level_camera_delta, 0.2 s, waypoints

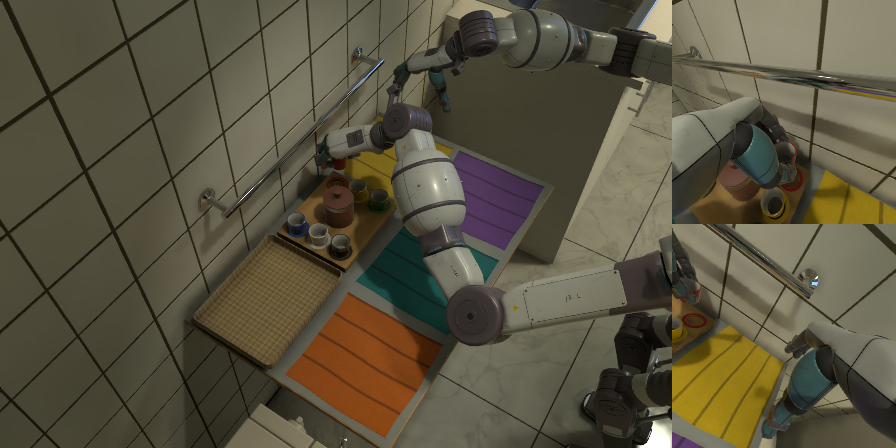R 198 1112 1318, 0 100 0, -85 0 52, 119, tips 21 -14 152, 30 130 154, 6 130 155. L -19 1139 1136, -16 89 42, 97 6 24, 36, tips 22 -30 153, 30 -87 154, 6 -84 154. Base. Camera 1278, -2 78 63, 100 2 0

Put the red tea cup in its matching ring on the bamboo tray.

R500500499 L500535507500498500485t501490498i500506499m500503499 B500500500
